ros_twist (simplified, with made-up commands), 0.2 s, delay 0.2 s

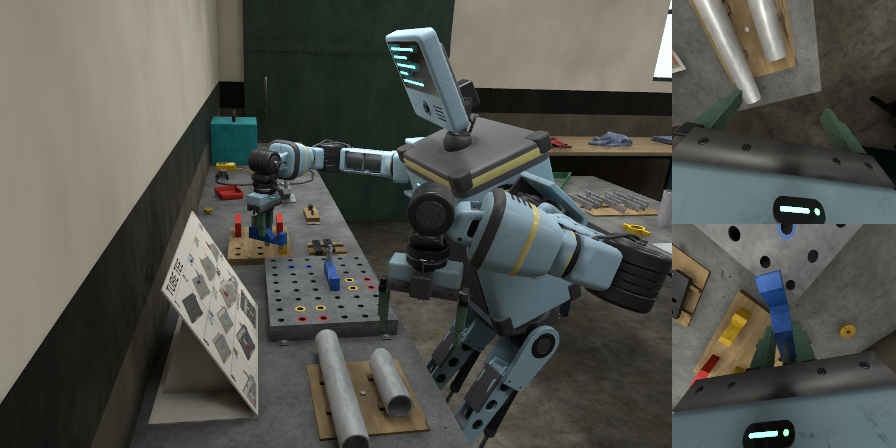R 532 -303 121, 0 0 -100, 69 72 0, 24. L 393 466 214, 0 0 -100, -82 57 0, 110. Base. Camera 742 1139 649, -27 -91 -33, -96 27 4

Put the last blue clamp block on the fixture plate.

right_twist: {linear: {x: -0.080, y: 0.140, z: -0.006}, angular: {x: 0.03, y: 0.01, z: 1.02}}
right_gripper: {position: 0.000}
left_twist: {linear: {x: 0.000, y: 0.000, z: 0.000}, angular: {x: 0.00, y: 0.00, z: 0.00}}
left_gripper: {position: 0.110}
cmd_vel: {linear: {x: 0.000, y: 0.000}, angular: {z: 0.00}}
